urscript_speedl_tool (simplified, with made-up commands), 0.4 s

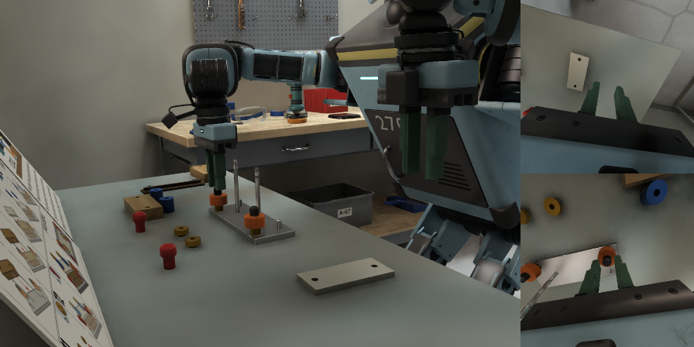R -98 219 944, 0 100 0, -45 0 89, 25. L 189 122 562, 0 100 0, 45 0 -89, 27. Base. Camera 290, -1 21 98, 100 5 0

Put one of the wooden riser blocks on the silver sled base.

right: speedl(in_tool([-0.028, 0.106, -0.046, 0.00, 0.00, -0.44]), a=5)
right: rq_move(197)
left: speedl(in_tool([0.000, 0.000, 0.000, 0.00, 0.00, 0.00]), a=5)
left: rq_move(193)
set_base([0.000, 0.000, 0.000])
